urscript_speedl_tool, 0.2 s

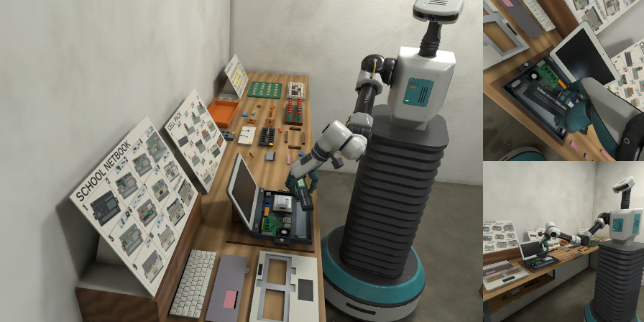R 227 684 1002, 16 98 13, -99 16 -3, 31, tips 15 24 124, 23 70 125, 6 70 125, -10 42 56, -22 41 51. Base. Camera 810, 2 50 87, 100 -3 0

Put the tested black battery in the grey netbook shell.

speedl(in_tool([0.049, 0.013, 0.155, 0.10, 0.09, 0.42]), a=5)
rq_move(211)
set_thumb([-0.002, 0.005, -0.001])
set_index([0.000, 0.000, 0.000])
set_middle([-0.001, 0.004, 0.005])
set_ring([0.000, 0.000, 0.000])
set_little([-0.003, 0.004, -0.009])
set_base([0.000, 0.000, 0.00])
